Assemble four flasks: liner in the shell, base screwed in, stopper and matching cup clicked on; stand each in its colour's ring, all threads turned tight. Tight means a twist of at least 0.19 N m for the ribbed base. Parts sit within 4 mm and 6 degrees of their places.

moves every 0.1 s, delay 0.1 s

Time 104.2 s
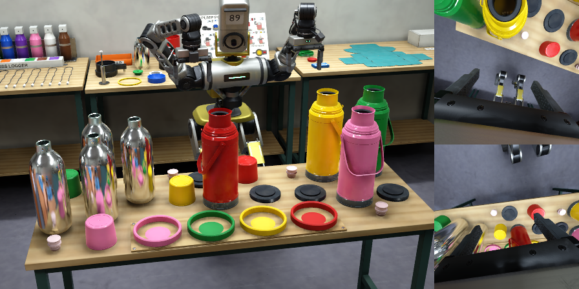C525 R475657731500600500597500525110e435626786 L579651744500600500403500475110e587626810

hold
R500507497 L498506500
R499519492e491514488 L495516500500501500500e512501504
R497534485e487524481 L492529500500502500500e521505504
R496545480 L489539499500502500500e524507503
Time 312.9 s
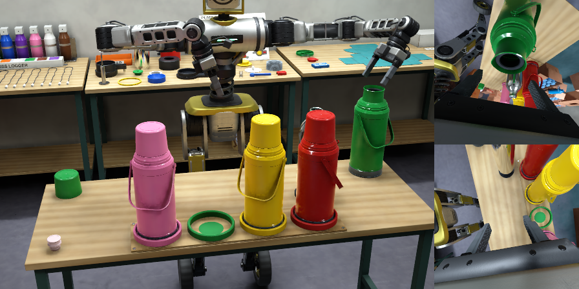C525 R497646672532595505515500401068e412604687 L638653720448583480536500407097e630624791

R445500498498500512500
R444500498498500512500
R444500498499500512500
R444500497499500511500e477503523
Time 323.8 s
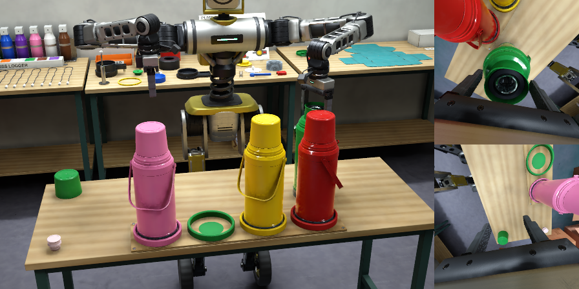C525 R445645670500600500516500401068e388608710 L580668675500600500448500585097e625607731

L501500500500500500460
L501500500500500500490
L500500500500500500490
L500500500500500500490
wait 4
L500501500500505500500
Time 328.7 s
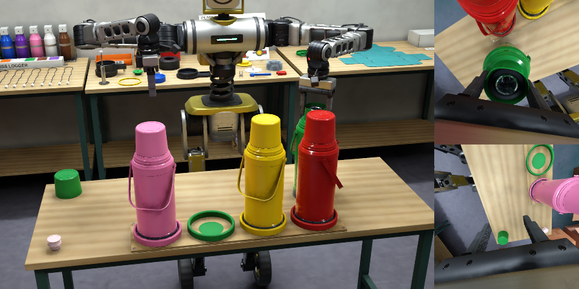C525 R445645670500600500516500401068e388608710 L580669676500600500413500549074e626617731

L466468500500472500500e486484479
L456476499499464500500e481484474
L451484497499459500500e476486470
L448491497500457500500e472489468
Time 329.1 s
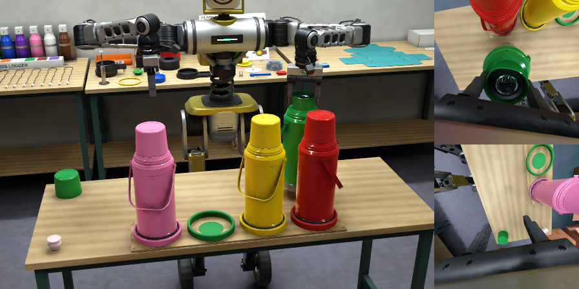C525 R445645670500600500516500401068e388608710 L567658675501600500401500514074e620612723

L447494497500456501500e467489468
L447498497499456500500e466489471
L447500497499456500500
L448502497499456500500
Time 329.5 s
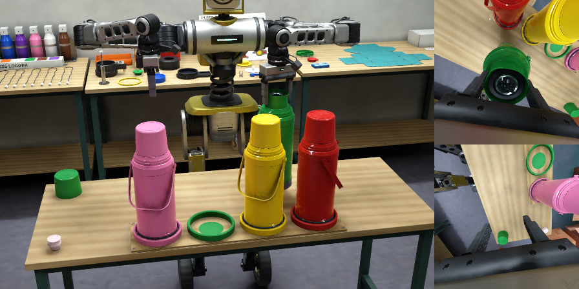C525 R445645670500600500516500401068e388608710 L544656674501600500412501452074e607607709

L449506497500457501500
L452512497500457501500
L457517497500459500500
L470520498500468500500
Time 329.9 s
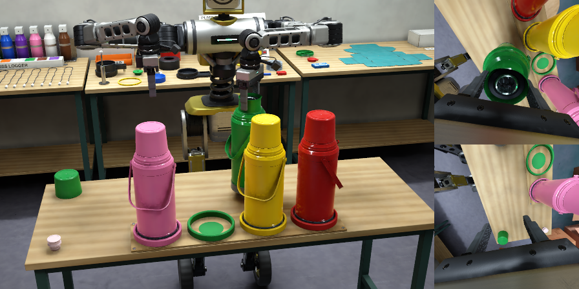C525 R445645670500600500516500401068e388608710 L522660673500600500458500409074e589606699

L483520499499478500500
L493515500500489500500
L497510500
L499504500500500500500
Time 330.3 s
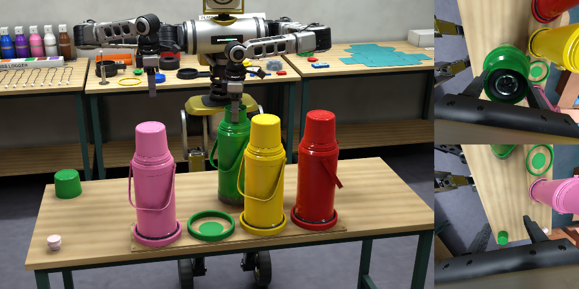C525 R445645670500600500516500401068e388608710 L513669672501600500492500400074e581609695

L500505501500500500522
hold
L500504500
hold
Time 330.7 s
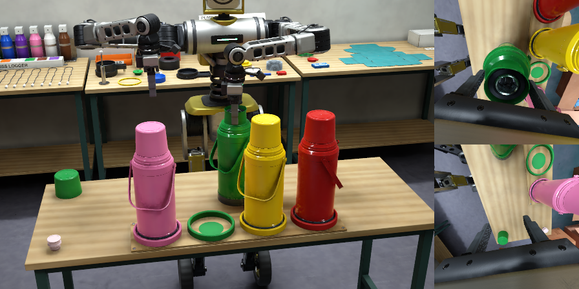C525 R445645670500600500516500401068e388608710 L513670672501600500493501400096e581610695

hold
hold
hold
L500489500
L501476500499500500500
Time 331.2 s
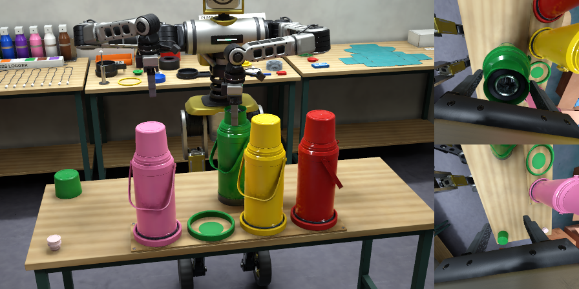C525 R445645670500600500516500401068e388608710 L513670672501600500492500400096e581610695

L504465499
R502500500500499500503 L509462498e505478506
R512502500500497500500 L521465494
R525504501500495500506 L533473490
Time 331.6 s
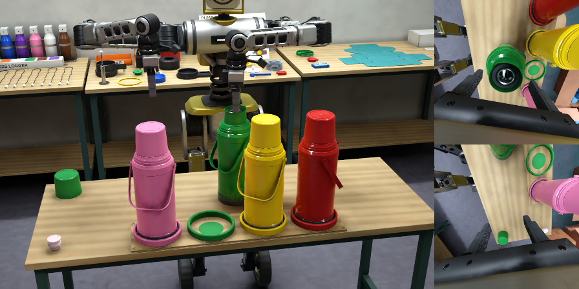C525 R446645670500600500516500401070e388608710 L515657672501600499492499400096e582603697

R539505501500491500500 L543482487
R548506501500487500504 L548488486
R553507501500485500500 L551492486
R554507501500485500505e538489468 L552495486
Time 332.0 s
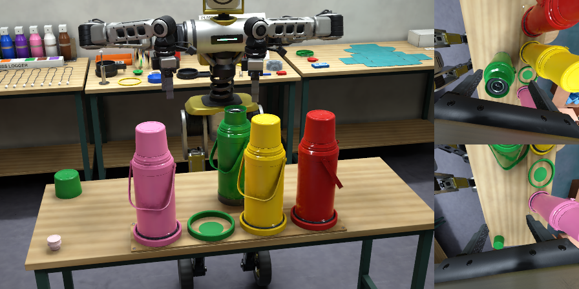C525 R460647671500600500529500404080e396605700 L531648667500600499492499400096e594600702

R554507501499485500500 L552497486
R553507501499485500505 L551498486500500500500
R553507501500485499500 L551497487
R553507501500485499505 L548497490
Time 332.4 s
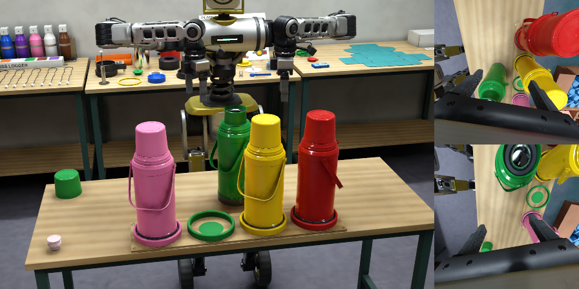C525 R484650671499600500549500413090e414602687 L554646661500600499492499400096e606602710

R552507502500485499500 L538498493
R550507502500486500500 L527499495
R539505501500489500500 L513499497
R527503500500492499500 L504499499
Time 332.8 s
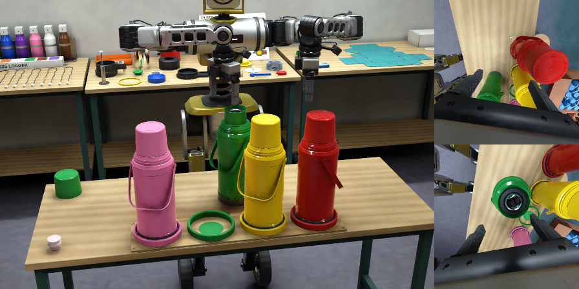C525 R506653672500600500567500426095e434602679 L570645657500600499492499400096e612604715

R513502500
R504501500499499500503 L499500500
hold
R499499500500500500500
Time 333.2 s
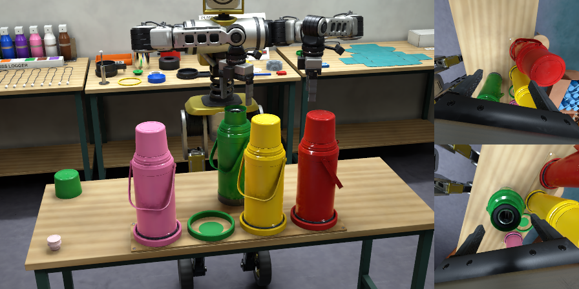C525 R513654672500600500572500431098e442603677 L571645657500600499492499400096e612604715

hold
hold
hold
hold
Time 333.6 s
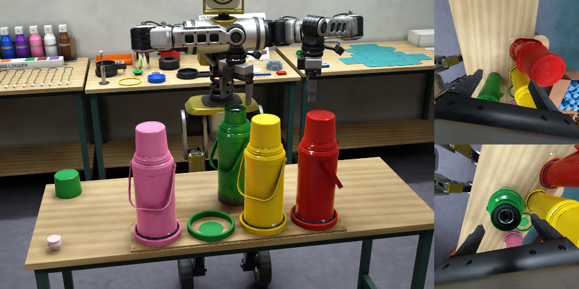C525 R513654672500600500572500431098e441603677 L571645657500600499492499400096e612604715

R500513500e499504499
R500526500e499509498
R500530501e498511498
R500527501
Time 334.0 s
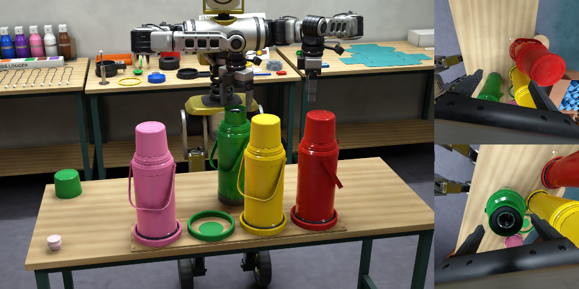C525 R513661672500600500572500431098e441604677 L571645657500600499492499400096e612604715

R500519501
R500512500500500500460
R500506500500500500460
R500503500500500500460
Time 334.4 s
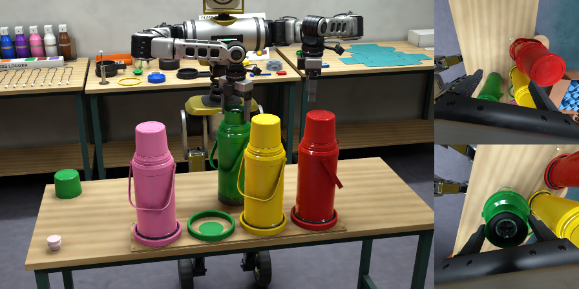C525 R513668672500600500572500431074e441608676 L571645657500600499492499400096e612604715

R500502499500500499490
R500502499500500500490
R501502499500500500490
hold
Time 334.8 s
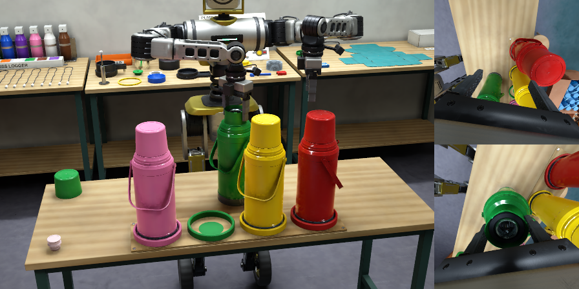C525 R513668672500600500572500431073e441609676 L571645657500600499492499400096e612604715

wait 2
R497491500
R492479500
R480469501
R468466503499499500500
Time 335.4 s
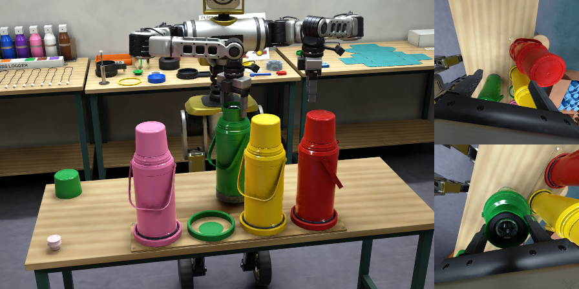C525 R511664672500600501572501431073e440607677 L571645657500600500492500400096e612604715

R457472504499497500500
R452479504500497500500
R448485505500497500500
R447487505500496500500
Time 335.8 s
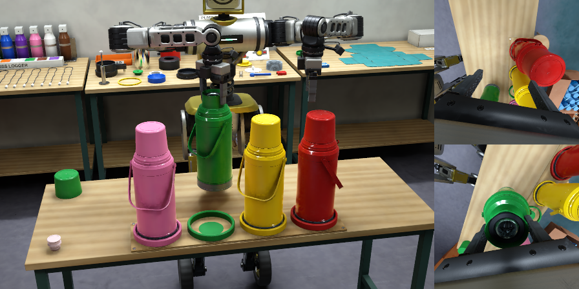C525 R492654674500600500575500434073e423603682 L571645657500600499492499400096e612604715

R447490505500496500500e454503528
R447492504500496500500e456504532
R447493504500496501500e457507535
R447493505500497501500e460509538
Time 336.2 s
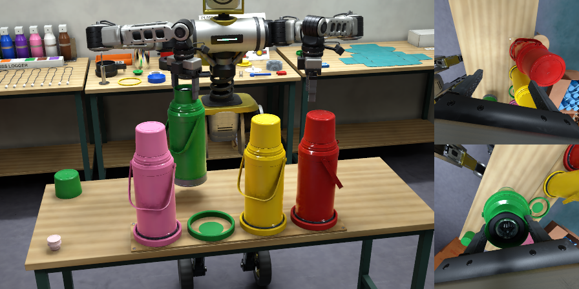C525 R469651676501600500579499438073e402605694 L571645657500600499492499400096e612604715

R447493505500497500500e465510540
R447493504500496500500
R447494505500496500500
R447494505500497501500
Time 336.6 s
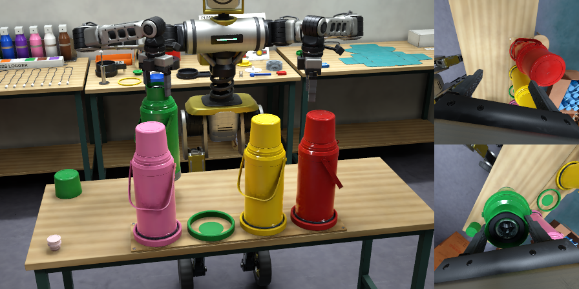C525 R446649678501600500582500443073e387610711 L571645657500600499492499400096e612604715

R447494504500497501500
R447494504500496500500
R447494504499496500500
R447494505500496500500
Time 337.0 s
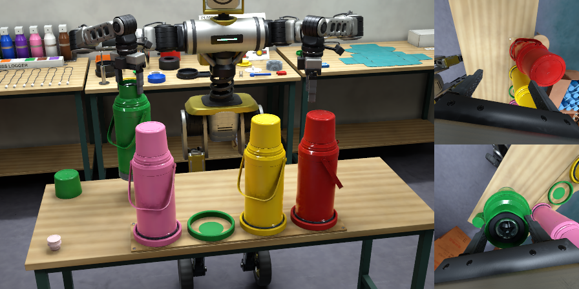C525 R423647680501600500585500448073e379616729 L571645657500600499492499400096e612604715

R447494504500496500500
R447495504500496500500
R447495504499497501500
R447495505500497501500
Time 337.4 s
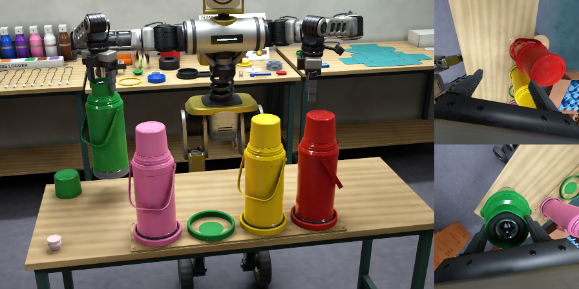C525 R400646682500600500588500453073e376620742 L571645657500600499492499400096e612604715

R447496504500496500500
R447497504500496500500
R448498504499497500500e499496509
R451499504500498500500e500491508 Le500500500
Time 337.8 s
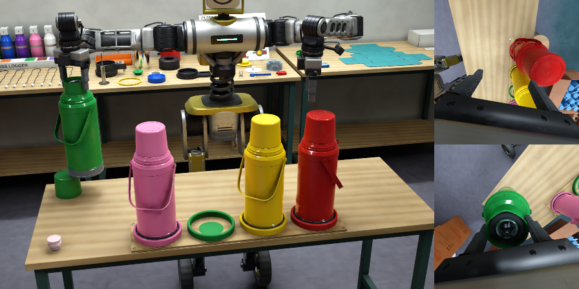C525 R377645684500600500591500457073e376621749 L571645657500600499492499400096e612604715

R462500502500498501500e501491504
R474502501e501493501
R487505499e501494503
R497509499e500498504
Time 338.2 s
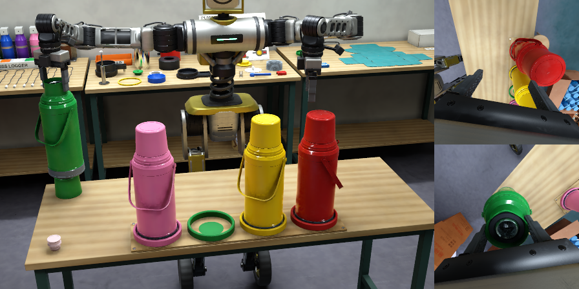C525 R362647685500600500591500459073e376618752 L571645657500600499492499400096e612604715

R501510499
R502509499
R501510500
R500512499
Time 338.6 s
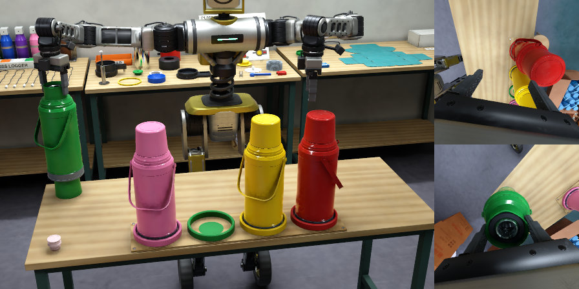C525 R362650686499600499591501459073e376617753 L572645657500600499492499400096e612604715

R499513499
hold
hold
R499514499501510499500
R499515499501529498500
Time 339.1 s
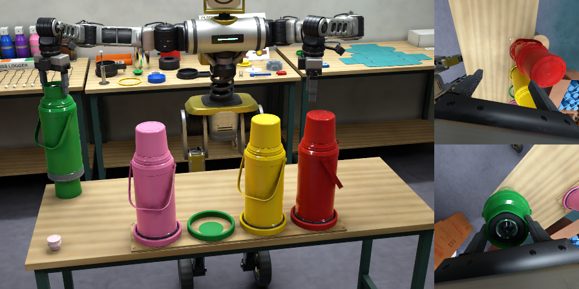C525 R362650686499600499591501458073e376617753 L572645657500600499492499400096e612604715

R499516499501543498500
R499517499501548498500
R499517499500548498500
R499517499500548498500
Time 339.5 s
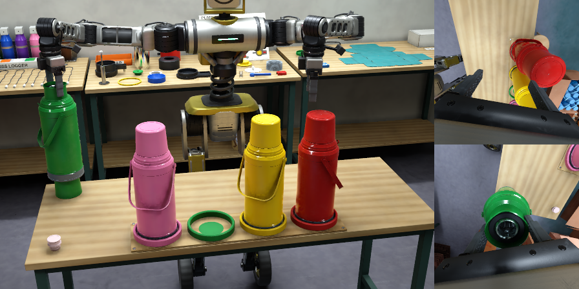C525 R363650686499600499550500414073e376617753 L572645657500600499492499400096e612604715

R498517499501548498500
R498517499501549498500
R498518499501549498500
R498518499501548499500
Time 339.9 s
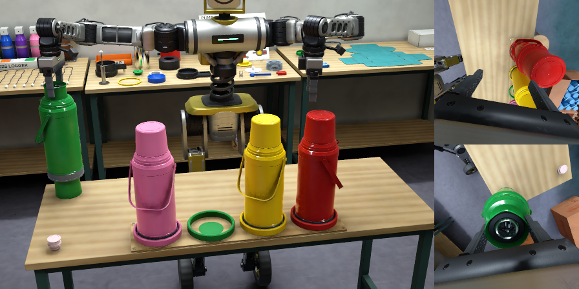C525 R363650685500600498482498402073e376616754 L572645657500600499492499400096e612604715

R498517499502548499500
R498518499502548499500
R498518500502549499500
R499518500502549498500
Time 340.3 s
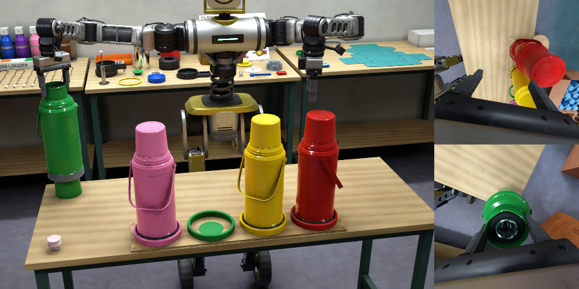C525 R363650685499600498423498436073e376615754 L572645657500600499492499400096e612604715

R499518500502548498500
R499518500502548498500
R499519500502548497500
R499519500502548497500
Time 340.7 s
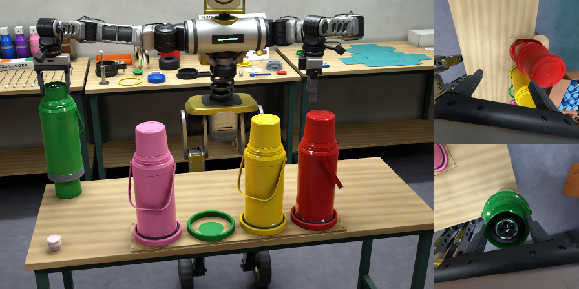C525 R362650685498600498400498502073e376614755 L572645657500600499492499400096e612604715

R499518500502548497500
R500518500501548497500
R500518500501548497500
R500518499501548497500
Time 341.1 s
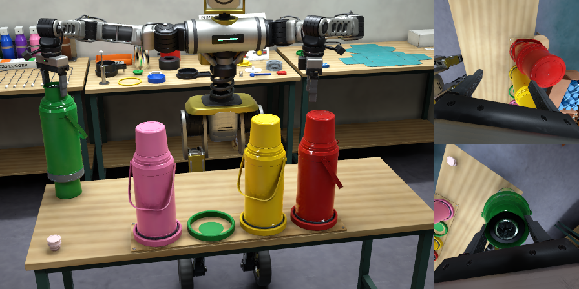C525 R362650686497600499425499566073e376612755 L572645657500600499492499400096e612604715

R499518499500548497500
R499518498500548497500
R498519498500549498500
R498518498501550498500
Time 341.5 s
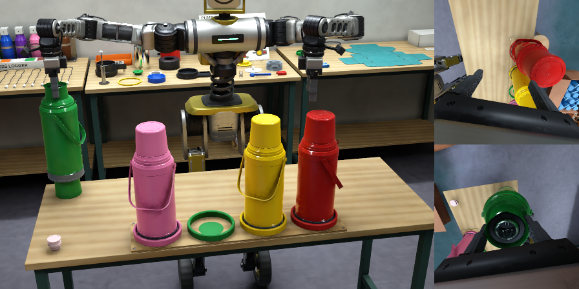C525 R363650686499600499485501599073e376611755 L572645657500600499492499400096e612604715

R498518499501546499500
R498519500502532499500
R497500499500495500500
R497500499
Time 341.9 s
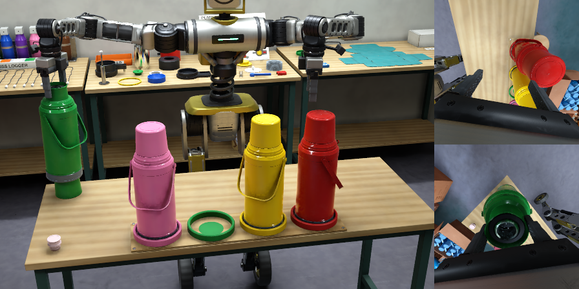C525 R363650685500600498534502594073e376610755 L572645657500600499492499400096e612604715

hold
hold
hold
R503491497502501499500
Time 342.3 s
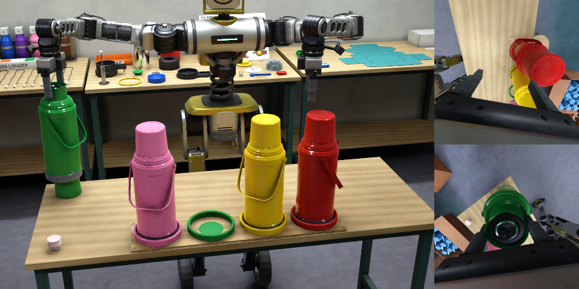C525 R362650685500600498522502598073e376610755 L571645657500600499492499400096e612604715

R508483492503502499500
R518482482501506500500
R527487474499510500500
R534494467499512500500
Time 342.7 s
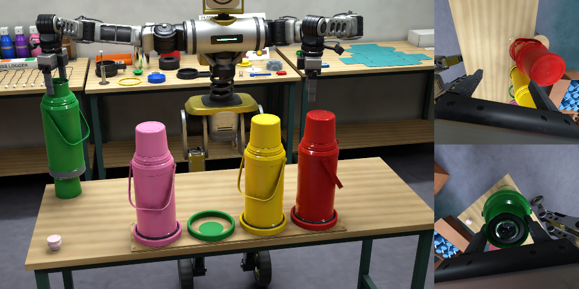C525 R367645680500600501528499596073e376612749 L571645657500600499492499400096e612604715

R537500463499514500500
R539505462499515500500
R539508463499515499500
R537515464500515499500
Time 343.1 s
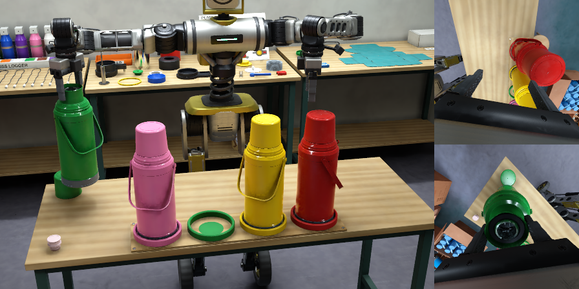C525 R383647664500600500547500588073e377618733 L571645657500600499492499400096e612604715

R535522466500515500500
R531530470500515500500e511511474
R527534474500514500500
R518531482500512500500
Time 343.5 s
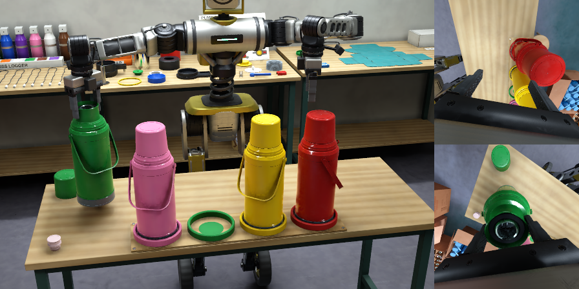C525 R397658650500600500566500575073e382624719 L571645657500600499492499400096e612604715

R511527490500508499500
R504518497500504499500
R502510500
R500503500
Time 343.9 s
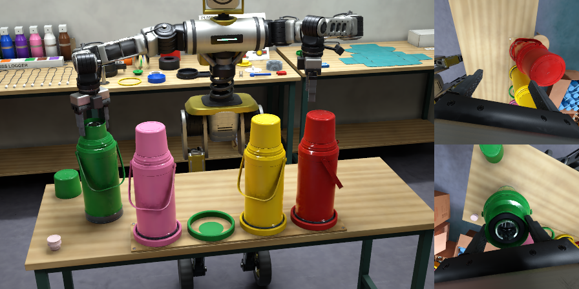C525 R401669646501600500573499568073e385628715 L571645657500600499492499400096e612604715

R500506500500500501523
hold
R499505500
R500500500
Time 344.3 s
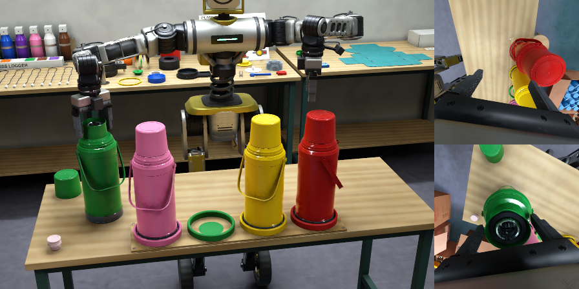C525 R401670646500600499573500568096e385628715 L571645657500600499492499400096e612604715

hold
hold
hold
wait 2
R500488500
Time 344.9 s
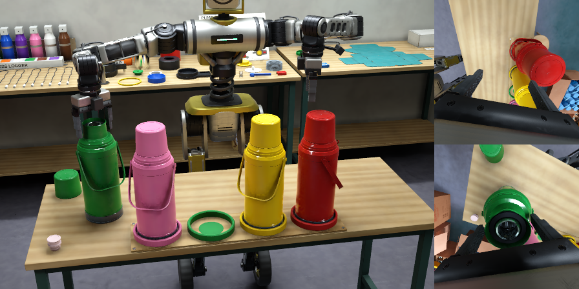C525 R401670646500600499573500568096e385628715 L571645657500600499492499400096e612604715

R500475500
R501463496
R503459491
R507462479501500500500e518489471
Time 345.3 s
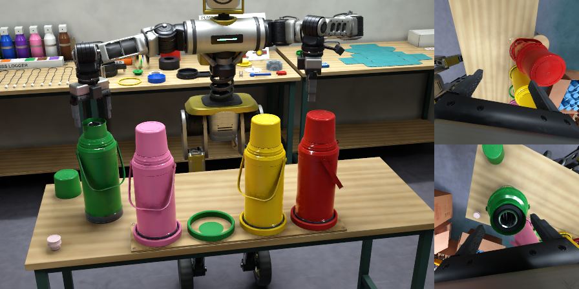C525 R401658645500600499573500568096e386627713 L571645657500600499492499400096e612604715

R509469469e524483465
R509478469e522481470
R507487477e517483480 Le500500500
R503494488
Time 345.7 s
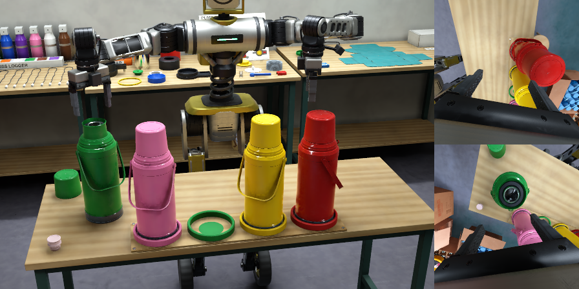C525 R405646633500600501573499568096e394620700 L571645657500600499492499400096e612604715

R501498496
hold
hold
B497500500
B490500500
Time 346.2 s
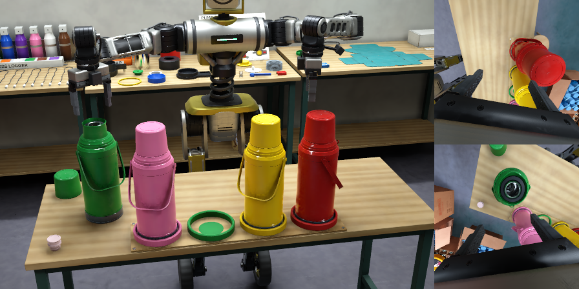C525 R405645631500600500573500568096e397618697 L571645657500600499492499400096e612604715

B479500500
B467500501
B456500501
B447500501
